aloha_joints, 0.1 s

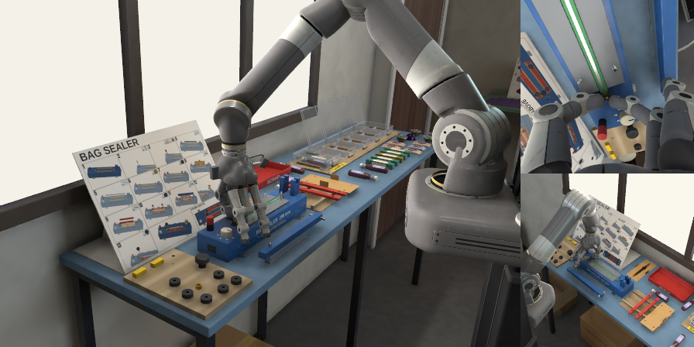R joints 31 42 32 107 -43 48 -135, 577 -42 58, -2 2 -100, -77 63 3, 7, tips 0 -17 158, 30 100 175, 0 13 160, -30 100 175. Torso joints 770. Base. Camera 196 1032 595, 27 -90 -34, -96 -29 3
[0.542, 0.727, 0.567, 1.874, -0.756, 0.845, -2.348, 0.04, 0.000, -0.017, 0.158, 0.030, 0.100, 0.175, 0.000, 0.013, 0.160, -0.030, 0.100, 0.175, 0.770, 0.000, 0.000, 0.000]

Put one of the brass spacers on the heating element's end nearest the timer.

[0.542, 0.727, 0.567, 1.874, -0.756, 0.845, -2.348, 0.10, 0.000, -0.023, 0.158, 0.030, 0.104, 0.172, 0.000, 0.019, 0.160, -0.030, 0.104, 0.172, 0.770, 0.000, 0.000, 0.000]
